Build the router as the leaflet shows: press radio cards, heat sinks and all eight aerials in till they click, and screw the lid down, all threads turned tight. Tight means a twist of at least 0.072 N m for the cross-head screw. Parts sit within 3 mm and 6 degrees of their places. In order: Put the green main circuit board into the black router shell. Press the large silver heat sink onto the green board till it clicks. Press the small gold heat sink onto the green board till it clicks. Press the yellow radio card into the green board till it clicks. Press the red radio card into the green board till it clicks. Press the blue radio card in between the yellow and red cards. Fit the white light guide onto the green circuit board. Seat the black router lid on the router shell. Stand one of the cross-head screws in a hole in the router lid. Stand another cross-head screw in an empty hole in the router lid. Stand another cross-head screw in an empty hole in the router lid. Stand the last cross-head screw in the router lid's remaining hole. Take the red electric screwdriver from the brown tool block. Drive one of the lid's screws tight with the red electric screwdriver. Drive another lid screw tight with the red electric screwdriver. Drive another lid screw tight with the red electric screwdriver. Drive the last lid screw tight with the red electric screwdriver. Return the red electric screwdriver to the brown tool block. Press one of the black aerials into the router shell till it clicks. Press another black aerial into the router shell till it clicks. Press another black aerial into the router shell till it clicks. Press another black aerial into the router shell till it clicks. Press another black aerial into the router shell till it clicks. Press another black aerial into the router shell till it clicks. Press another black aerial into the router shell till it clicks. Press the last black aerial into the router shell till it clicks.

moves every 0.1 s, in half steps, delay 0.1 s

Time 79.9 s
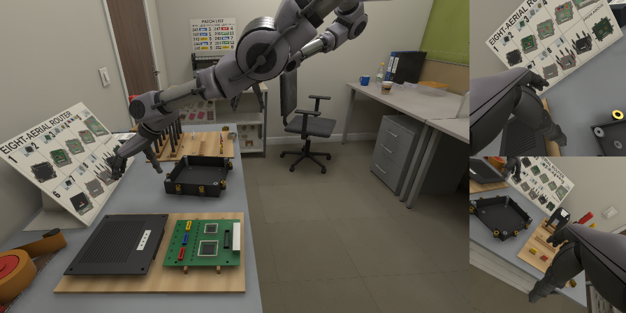C528 R514570495500600500400500495096t515488623i526605624m505606625r484606622l460602603e613498517 L427592409500600500600500505096t515512623i526395624m505394625r484394622l460398603e516507374

hold
L499500498
L499502492501496502500
L495506483501492506500
L491512471502488510500
L488512457505486515500
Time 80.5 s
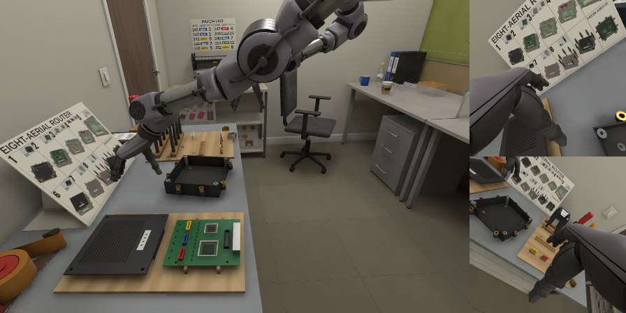C528 R514570495500600500400500495096t515488623i526605624m505606625r484606622l460602603e613498517 L426593406497600500600503509096t515512623i526395624m505394625r484394622l460398603e517508373

L486514445504482520500
L486516434507478525500
L482510429509478531500
L486504423510482533500
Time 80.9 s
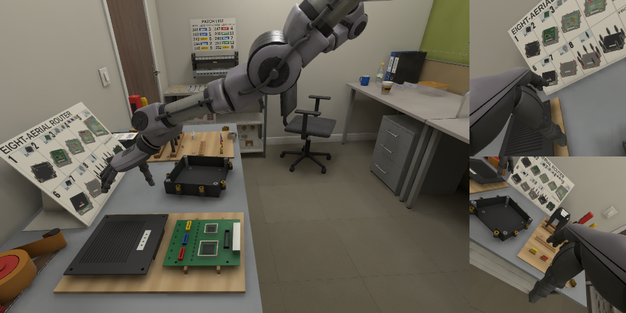C528 R514570495500600500400500495096t515488623i526605624m505606625r484606622l460602603e613498517 L422596394480598504595518524096t515512623i526395624m505394625r484394622l460398603e523515368

L487494421513484538500
L488480424517490543500
L490464432520498546500
L493444444521510548500
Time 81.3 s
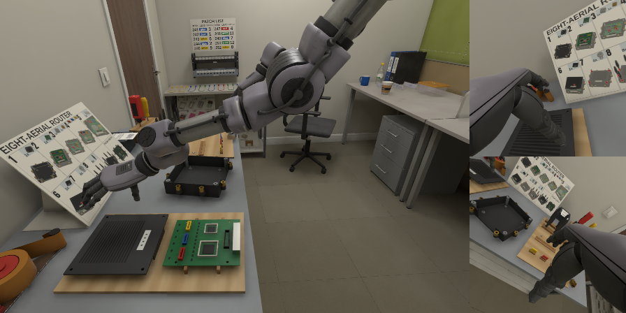C528 R514570495500600500400500495096t515488623i526605624m505606625r484606622l460602603e613498518 L418593377452587512583542536096t515512623i526395624m505394625r484394622l460398603e533523361

L496420460523524551500e551530466
L504402481521538548500e548524470
L517390499515550539500
L530390509504558529500
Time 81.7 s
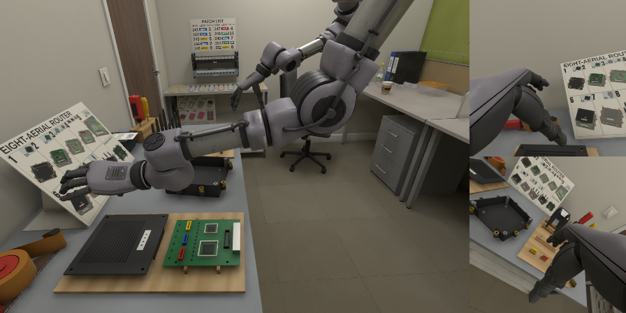C528 R514570495500600500400500495096t515488623i526605624m505606625r484606622l460602603e613498518 L417574371431562537572564528096t515512623i526395624m505394625r484394622l460398603e543529353

L542396512493562518500
L553414505483560505500
L560430493471554493500
L564446476462544484500
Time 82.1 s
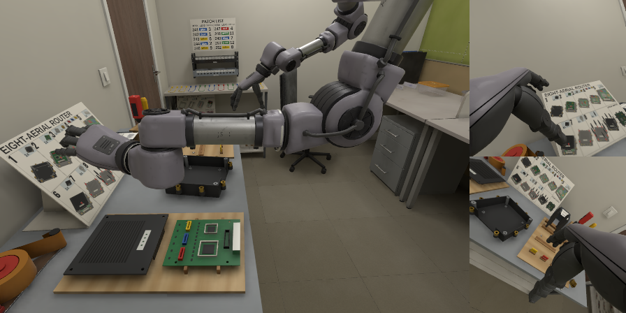C528 R514570495500600500400500495096t515488623i526605624m505606625r484606622l460602603e613498518 L428553374448560561570571489096t515512623i526395624m505394625r484394622l460398603e549531346

L566458457459532477500
L565464440456518469500
L564468428455504468500
L563468420457492467500
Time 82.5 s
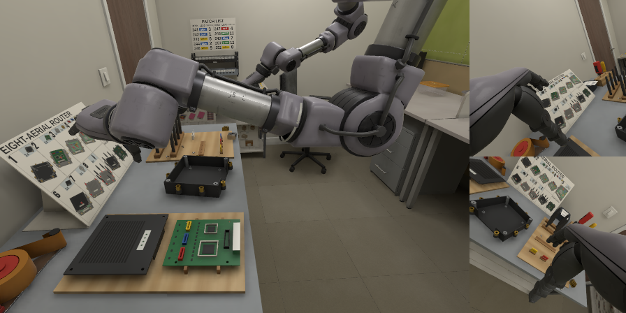C528 R514570495500600500400500495096t515488623i526605624m505606625r484606622l460602603e613498518 L444545362474586545577547456096t515512623i526394624m505394625r484394622l460398603e553531339

L560466419462484469500
L558462419465478472500
L555462427470474476500
L549464439474474481500
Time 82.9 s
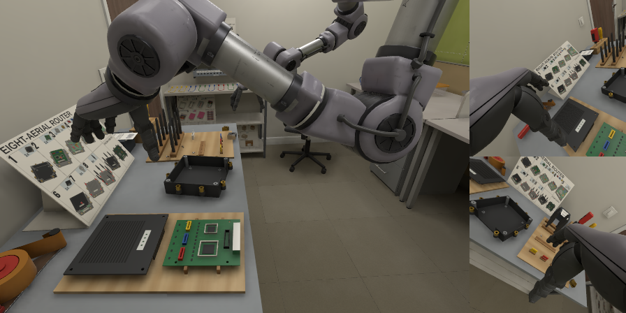C528 R514570495500600500400500495096t515488623i526605624m505606625r484606622l460602603e613498518 L458538343490598517590516459096t515512623i526394624m505394625r484394622l460398603e555531334

L544466446480474485500
L536472458484478489500
L526480471490484491500
L516486482493490494500
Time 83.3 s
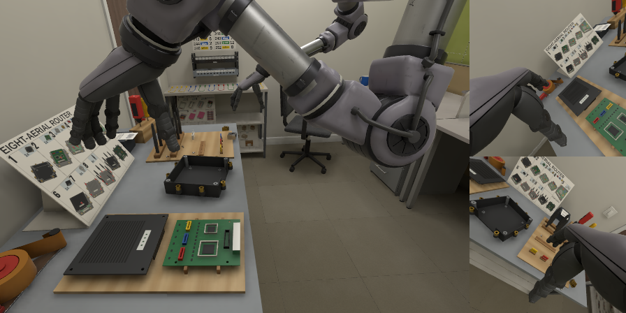C528 R514570495500600500400500495096t515488623i526605624m505606625r484606622l460602603e613498518 L468532332498600502597502476096t515512623i526395624m505394625r484394622l460398603e556531331

L507492490
hold
L500500500500500500500
hold
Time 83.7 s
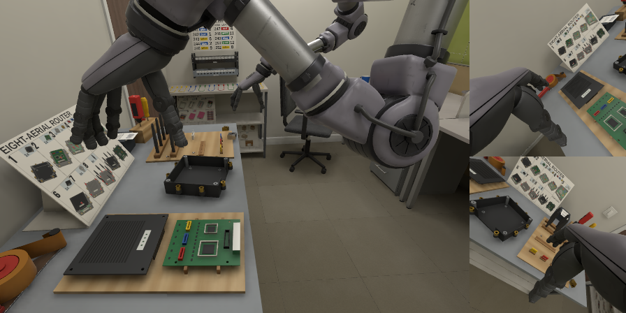C528 R514570495500600500400500495096t515488623i526605624m505606625r484606622l460602603e613498517 L469531330500600500598500479096t515512623i526394624m505394625r484394622l460398603e556531331

hold
R491492495
R475482489500498500500
R455466478500494500500 L498500501
R436452469500492500500
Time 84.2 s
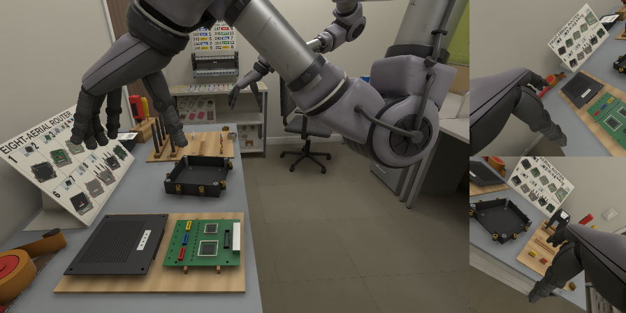C528 R508566493500600500400500493096t515488623i526605624m505606625r484606622l460602603e610502516 L469531330500600500598500479096t515512623i526394624m505394625r484394622l460398603e556531331

R425442463500490500500
R419438460500486500500
R413434458500486500500
R411434458500486500500
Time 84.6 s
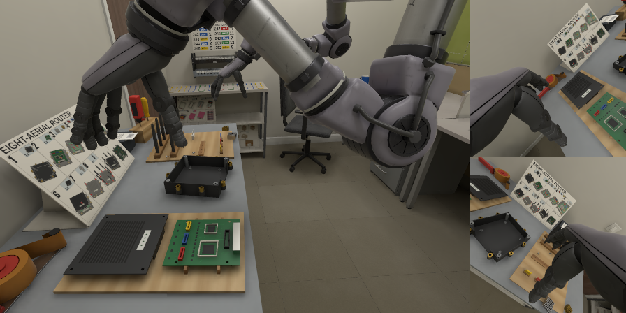C528 R491553484500600500401500484096t515488623i526605624m505606625r484606622l460602603e593519507 L469531330500600500598500479096t515512623i526395624m505394625r484394622l460398603e556531331

R413434458500486500500
R414434459500486500500
R419438460500488500500
R426442463500488500500
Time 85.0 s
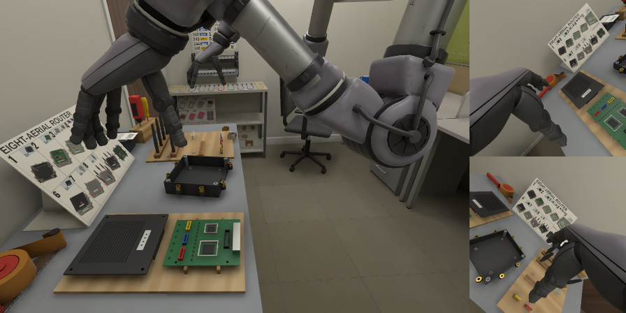C528 R472538475500600500404500473096t515488623i526605624m505606625r484606622l460602603e565531489 L469531330500600500598500479096t515512623i526395624m505394625r484394622l460398603e556531331

R441454471500492500500
R459468481502496499500
R477482488
R491494495
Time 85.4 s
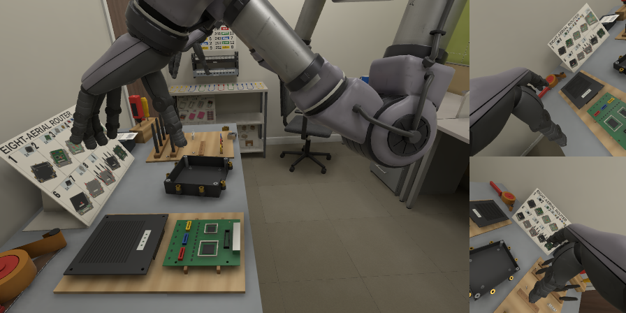C528 R462531470500600500405500469096t515488623i526605624m505606625r484606622l460602603e549531478 L469531330500600500598500479096t515512623i526394624m505394625r484394622l460398603e556531331

R498500501500500500500
hold
hold
R500506500 L500506500
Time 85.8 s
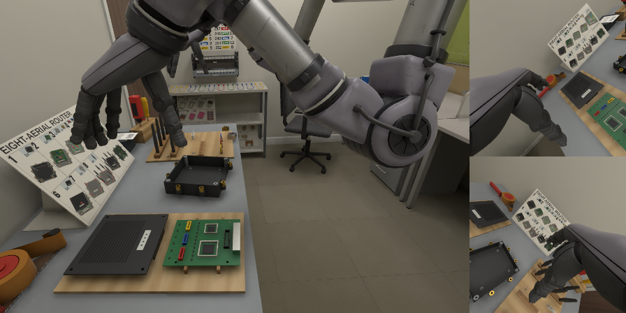C528 R462531470500600500405500469096t515488623i526605624m505606625r484606622l460602603e548531478 L469531330500600500598500479096t515512623i526394624m505394625r484394622l460398603e556531331

R500520500e503518503 L500520500e501518502
R502536499e502536504 L500536500e501536502
R502546499e503544501 L500546500e501544502
R500548500e504544500 L500548500e503544503
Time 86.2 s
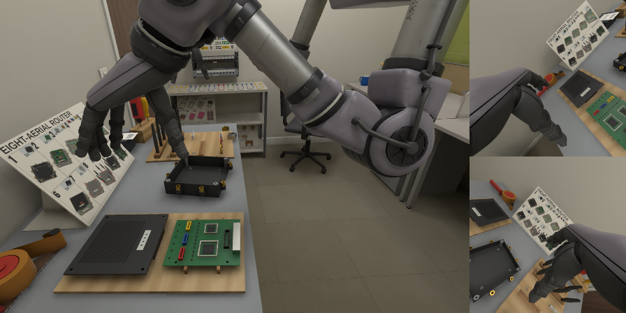C528 R462538470500600500405500469096t515488623i526605624m505606625r484606622l460602603e549537477 L469538330500600500598500479096t515512623i526394624m505394625r484394622l460398603e557537331

R500544500e503540501 L500544500e503542501
R498532501e496538502 L500532500e496538500
R498516501e493528503 L500516500e493528499
R500502500 L500502500
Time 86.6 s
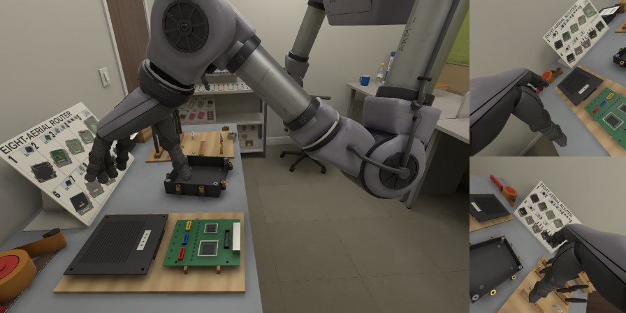C528 R462545470500600500405500469096t515488623i526605624m505606625r484606622l460602603e548545478 L469545330500600500598500479096t515512623i526395624m505394625r484394622l460398603e556545331

hold
hold
hold
hold
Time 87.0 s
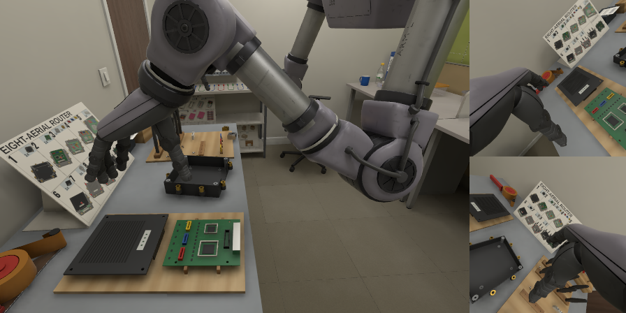C528 R462545470500600500405500469096t515488623i526605624m505606625r484606622l460602603e548545478 L469545330500600500598500479096t515512623i526394624m505394625r484394622l460398603e556545331

hold
Rr501484501l501495502
Rr504456492l506472506
Rr505438465l512443490
Rr503452448l511442461
Rr501478457l506467454
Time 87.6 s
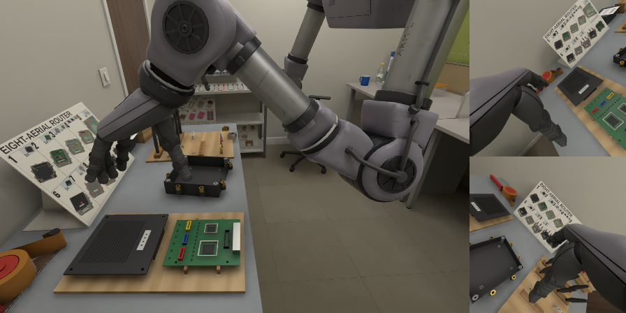C528 R462545470500600500405500469096t515488623i526605624m505606625r489550602l470557604e548545478 L469545330500600500598500479096t515512623i526395624m505394625r484394622l460398603e556545331

Rl501493469
Rr500499493l499501488
Rr500501496l500500495
Rr500501497 B498501504
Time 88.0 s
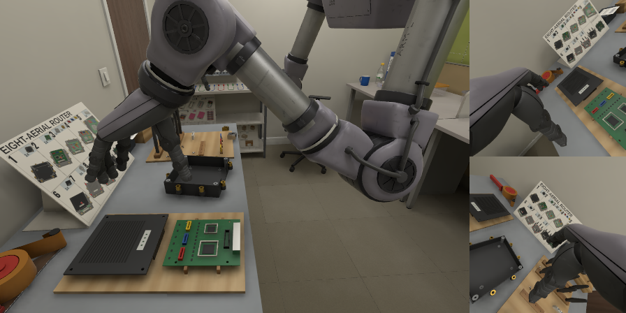C528 R462545470500600500405500469096t515488623i526605624m505606625r489539569l473538562e548545478 L469545330500600500598500479096t515512623i526394624m505394625r484394622l460398603e556545331

B492503514
B486505525
B480507536
B474508545
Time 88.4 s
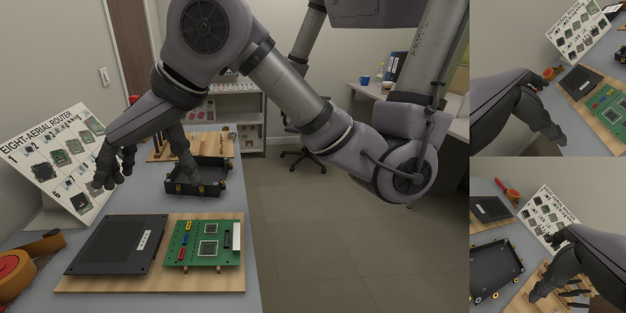C528 R463545462500600500407500464096t515488623i526605624m505606625r489540566l473538560e549545473 L478545323500600500599500484096t515512623i526394624m505394625r484394622l460398603e567545328

B469510554
B465511563
B462512569
B459512572
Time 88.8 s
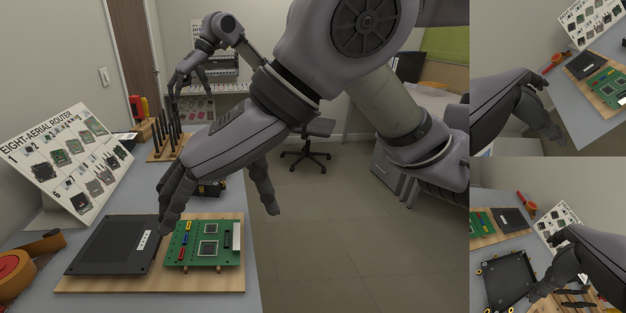C528 R470545437500600500414500448096t515488623i526605624m505606625r489540566l473538560e553545462 L509545302500600500600500502096t515512623i526394624m505394625r484394622l460398603e598545323

B457513575
B456513578
B456513578
B457513576
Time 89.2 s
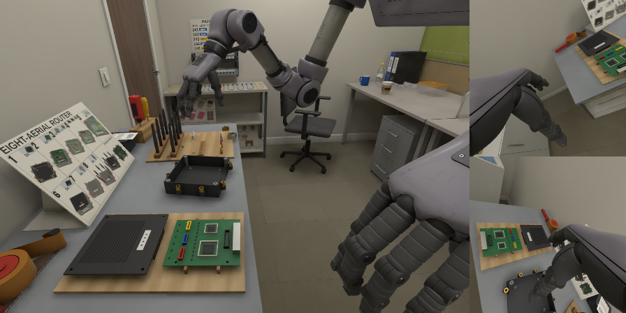C528 R485545406500600500429500430096t515488623i526605624m505606625r489540566l473538560e560545450 L554545284500600500597500525096t515512623i526394624m505394625r484394622l460398603e637545325

B461512570
B464511565
B468510557
B472509550
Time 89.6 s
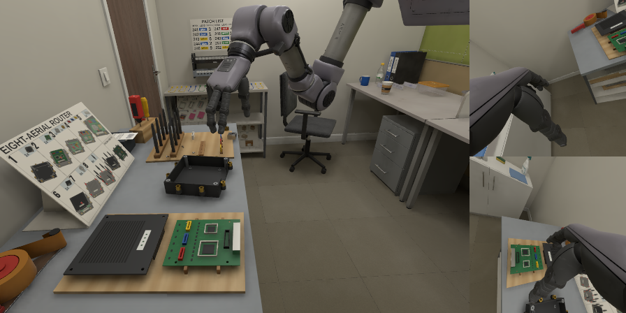C528 R505545382500600501445500416096t515488623i526605624m505606625r489540566l473538560e568545441 L598545277499600500589500545096t515512623i526395624m505394625r484394622l460398603e669545334

B477508541
B484506530
B490504519
B496501508
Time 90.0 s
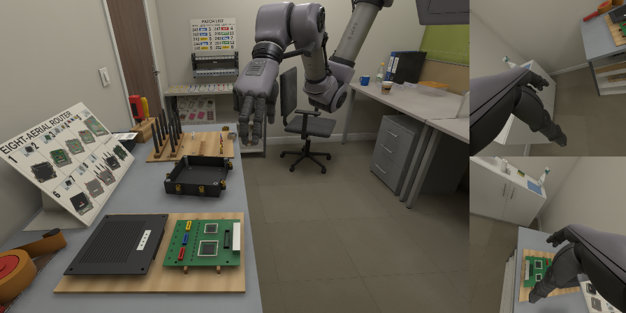C528 R518545371500600500455500411096t515488623i526605624m505606625r489540566l473538560e573545437 L623545278500600500584500555096t515512623i526395624m505394625r484394622l460398603e683545340

hold
hold
hold
hold
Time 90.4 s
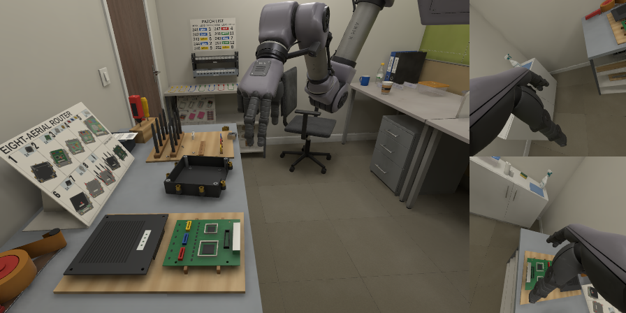C528 R518545370500600500456500410096t515488623i526605624m505606625r489540566l473538560e573545437 L623545278500600500583500556096t515512623i526394624m505394625r484394622l460398603e683545341

hold
R491514501499510502500t500501500i500499500m500499500
R482528501497520501500t500504501i500496501m500495500
R475546503495534502500t500504501i500495501
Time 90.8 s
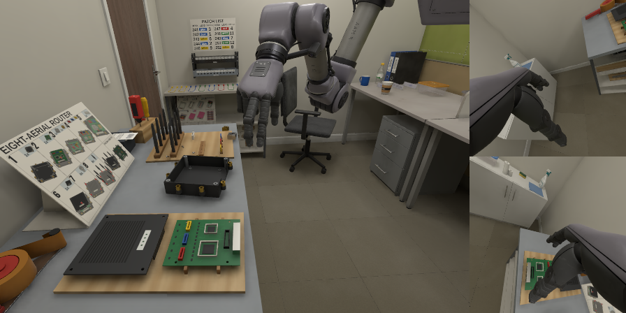C528 R517547370499600500451500413096t515489623i526604625m505606625r489540566l473538560e575546438 L623545278500600500583500556096t515512623i526394624m505394625r484394622l460398603e683545341

R465560506494548504500t500506501i499494501m500495500
R462572504493558506500t500507501i499494500m500495500
R459578501494564509500t500506500m500495500
R458584496496566511500t500505500i500496500m500495500
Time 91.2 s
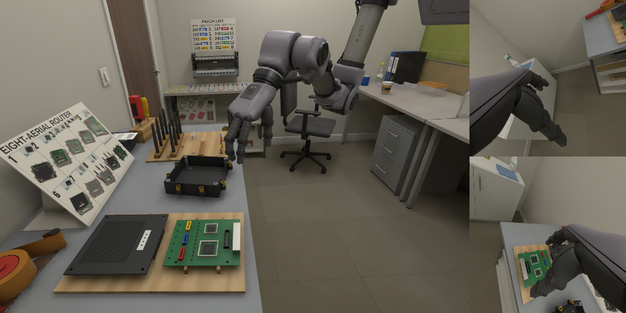C528 R509561371496600496422495437087t515496625i525596626m505599625r489540566l473538560e586548435 L623545278500600500583500556096t515512623i526394624m505394625r484394622l460398603e683545341

R461588489496566511500t500504500i500495500m500495500
R469584481498558510500t500505500m500495500
R474580474500550511500t500505500i500496500m500495500
R480572470498542510500t500505500i500496500m500495500
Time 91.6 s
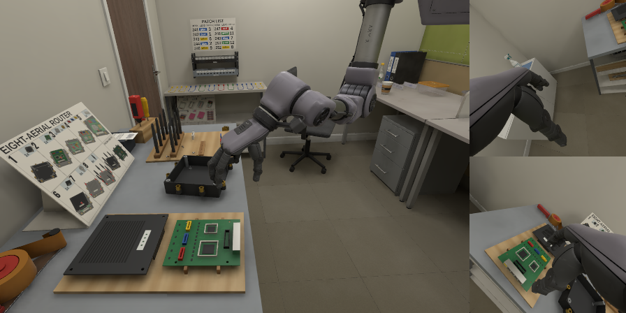C528 R501579368488599497403488479075t515502624i525591625m505593625r489540566l473538560e591548425 L624545278500600500583500556096t515512623i526395624m505394625r484394622l460398603e683545341

R487562473499532508500t500505500i499494500m500494500
R490548481500522504500t500508500i499492500m500492500
R494530489499512502500t500510500i499490500m500490500
R495516496t500504500i500495500m500495500
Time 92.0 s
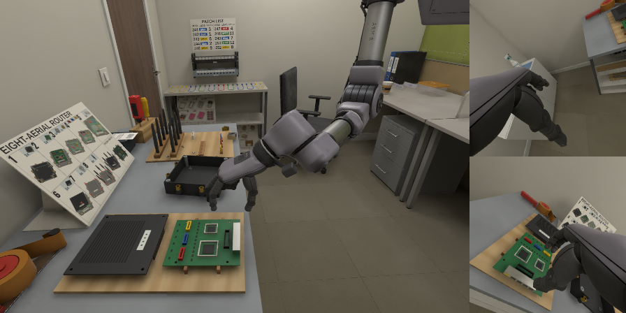C528 R498592363484599500401484500060t515509624i524584626m505585625r489540566l473538560e589546419 L624545278500600500583500556096t515512623i526395624m505394625r484394622l460398603e683545341

Rt500503500i500496500m500495500
R500500500t500502500m500498500
Rt500511499i500494499m500494499r500500498l500500498
R500504500t500501500i500499500m500499500r500500499l500499500
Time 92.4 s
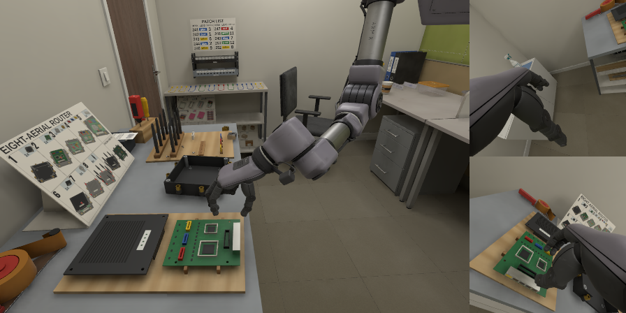C528 R497593363484599500401484501050t515514624i523578626m505579625r489540566l473538559e589546419 L623545278500600500583500556096t515512623i526394624m505394625r484394622l460398603e683545341

R502518501t500499500l500500501
R502534501t500496500r500500501l500500501
R503552503502502501500i500501500
R503564503
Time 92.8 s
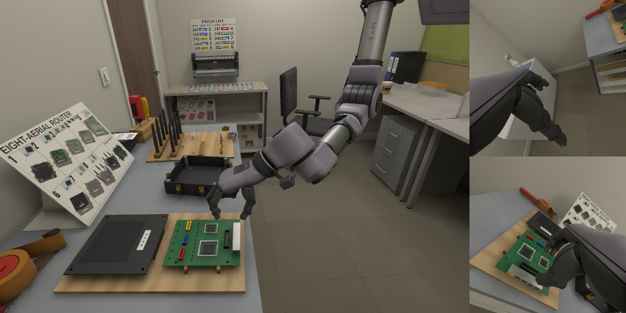C528 R498599363484599500401484501047t515515624i523578626m505578625r489540566l473538560e588546419 L624545278500600500583500556096t515512623i526394624m505394625r484394622l460398603e683545341

R502560501
R502552501
R500542500
R500530500t500502500i500498500m500498500
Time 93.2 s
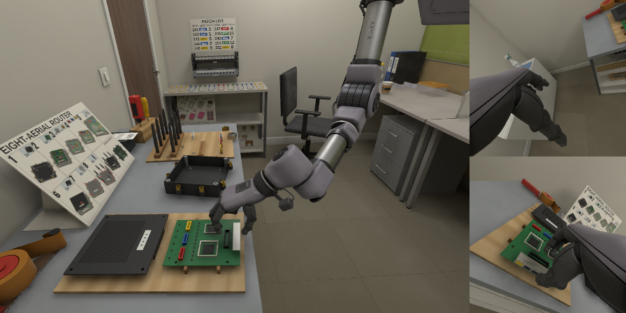C528 R498611363484599501401484502048t515515624i523578625m505578625r489540566l473538560e586545418 L623545278500600500583500556096t515512623i526394624m505394625r484394622l460398603e683545341

R500516500t500505500i500495500m500495500
hold
R502502501t500504500i500495500m500495500
Rt500499500i500495500m500495500
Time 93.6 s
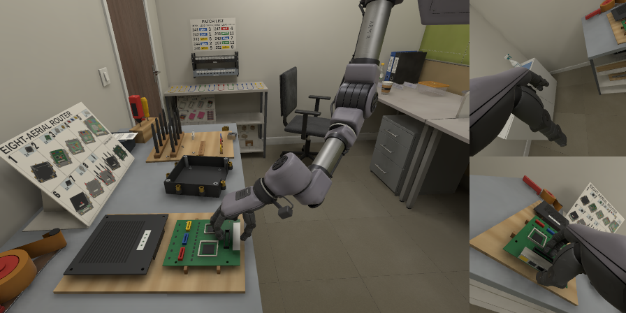C528 R498614363483599501401483502041t515518624i523573625m505575625r489540566l473538560e585545417 L623545278500600500583500556096t515512623i526395624m505394625r484394622l460398603e683545341

Ri500495500m500495500
Ri500499500m500495500
Rt500508499i500497499m500498499
Rt501523495i499491497m500492497r500500497l500500498
Rt503535489i499484495m500486494
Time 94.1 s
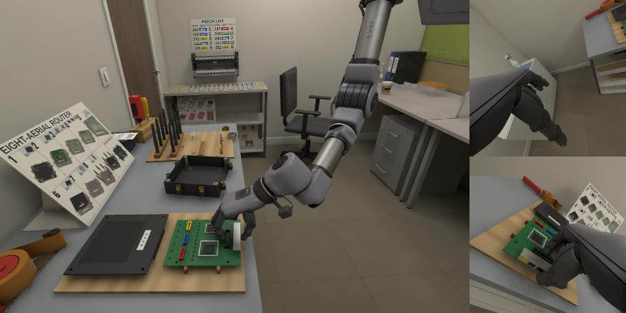C528 R498614363483599501401483502038t515518624i523571625m505571625r489540566l473538560e585545417 L623545278500600500583500556096t515512623i526394624m505394625r484394622l460398603e683545341

R502500501t504537488i499482495m500484494r500500497l500500497
R500488500500500500500i498481495m500483494r500500497
R499476504l500500498
R493472523r500500497l500500498
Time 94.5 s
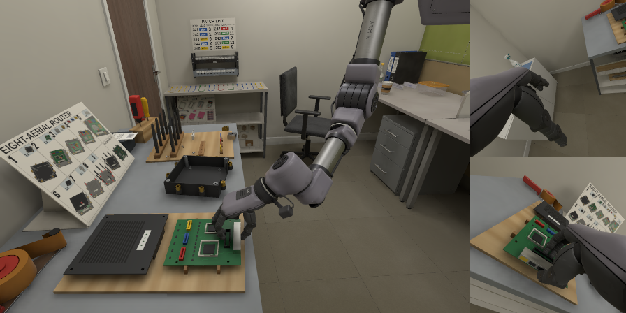C528 R498612364483599500401483502035t515521624i523570625m505571625r489540562l473538556e586545418 L624545278500600500583500556096t515512623i526395624m505394625r484394622l460398603e683545341

R490476548500502500500r500500497l500500498
R483474579500504500500
R477472601500504500500r500501497l500501498
R474472612500508500500
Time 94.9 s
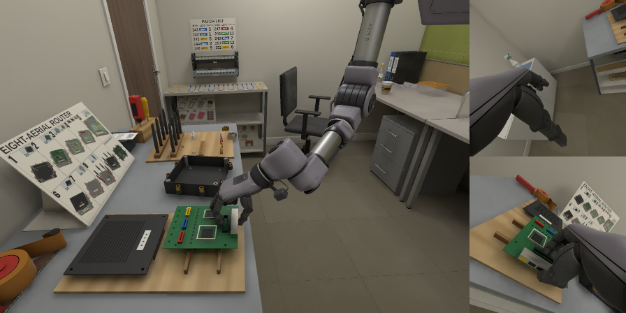C528 R495607377484599500401484503035t515520624i523570625m505570625r489540559l473538554e587548431 L624545278500600500583500556096t515512623i526394624m505394625r484394622l460398603e684545341

R474474619499512502500
R478482620501512503500r500501499l500501498
R479490623502510501500
R479492621500508500500
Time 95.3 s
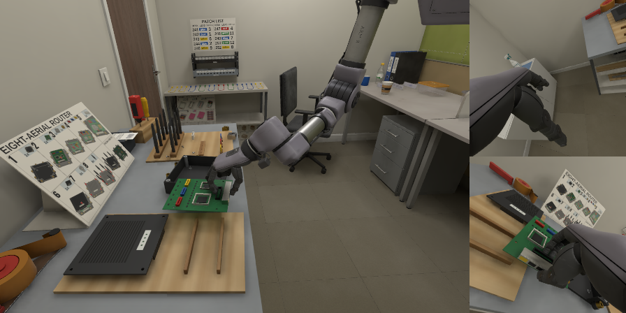C528 R490602403483599502402483511035t515520624i523570625m505570625r488542556l473539552e585547454 L624545278500600500583500556096t515512623i526395624m505394625r484394622l460398603e684545341

R479492621500506500500
R480494619502504501500
R481494607
R485498580
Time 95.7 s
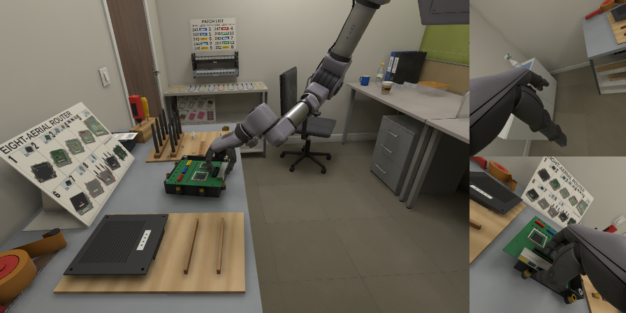C528 R486601430484599502402484515035t515520624i523570625m505570625r488542556l472539551e580539478 L624545278500600500583500556096t515512623i526395624m505394625r484394622l460398603e684545341

R490502552500502500500
R496502526
hold
hold
